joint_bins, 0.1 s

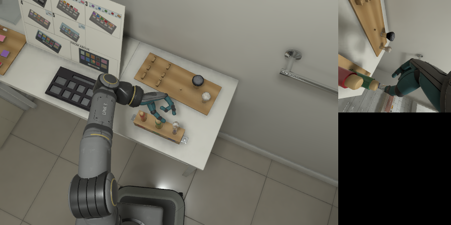R joints -16 29 -6 90 -57 88 57, 462 -90 140, -58 -55 -59, 66 -75 4, 16, tips 12 19 105, 13 60 105, 5 36 62. Torso joints 524. Camera 229 -115 947, 29 3 -96, 9 -100 0

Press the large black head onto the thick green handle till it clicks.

131 128 130 119 131 123 117 75 128 128 128 128 128 128 128 128 128 128
